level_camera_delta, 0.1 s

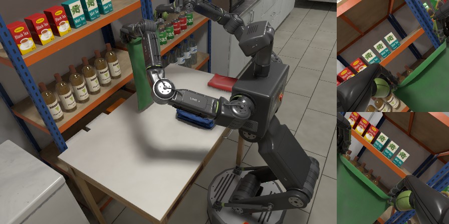R -114 553 1435, -45 88 17, -82 -48 31, 0, tips 17 39 125, 22 53 127, 5 53 126, -12 47 121, -28 49 110. L -245 552 1241, -32 87 37, 58 49 -65, 0, tips 14 -45 124, 22 -55 126, 1 -50 126, -13 -47 122, -28 -49 110. Base. Camera 1872, -6 64 77, 100 10 0

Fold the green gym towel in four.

R501501504500500500500t503536480i498478490m499490495r500500500l500500500 L501500504500500500500t506467481i497520491m503510495r500500500l500500500 B495508500
